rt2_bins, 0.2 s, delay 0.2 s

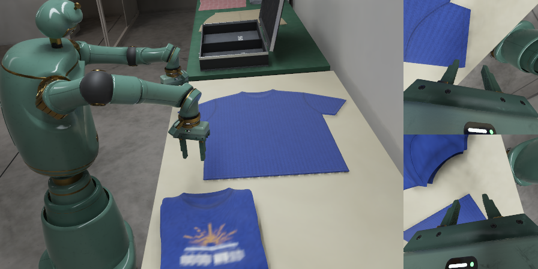R 491 -385 119, -1 -1 -100, -84 54 0, 52. L 514 124 88, 0 0 -100, -98 -22 0, 52. Base. Camera 343 -1523 864, 14 85 -50, 97 -21 -9

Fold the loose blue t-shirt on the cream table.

0 138 133 115 129 128 145 151 134 136 121 129 127 106 151 128 128 128
